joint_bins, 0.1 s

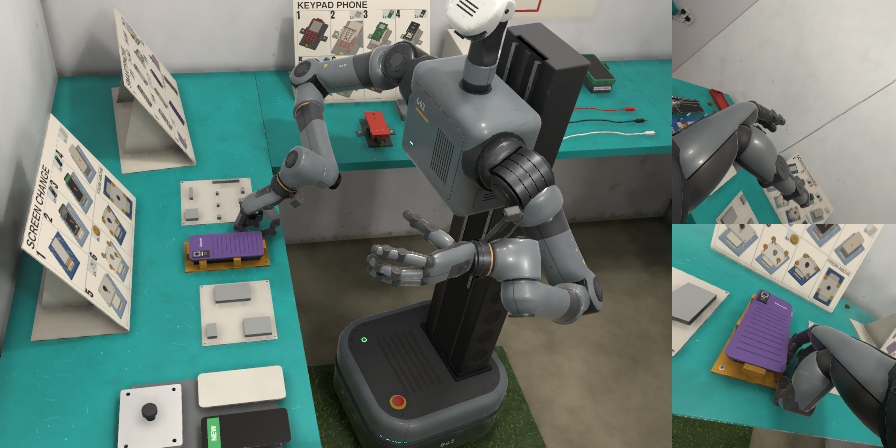R joints 37 56 -68 129 18 -89 109, 490 -117 12, 3 13 -99, 89 -45 -3, 6, tips 17 30 108, 25 62 109, 6 44 75, -13 40 67. L joints -28 26 49 139 -82 44 -123, 392 318 380, 60 -79 9, -80 -60 -1, 96, tips 17 13 122, 29 -106 124, 6 -107 125, -18 -107 121. Torso joints 593. Base. Camera 854 1019 1164, -33 -66 -68, -92 39 7

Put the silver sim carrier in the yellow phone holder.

128 128 128 128 128 128 128 17 128 128 128 128 128 128 128 128 128 128 128 128 128 128 128 128 128 128 128 255 128 128 128 128 128 128 128 128 128 128 128 128 128 128 128 128
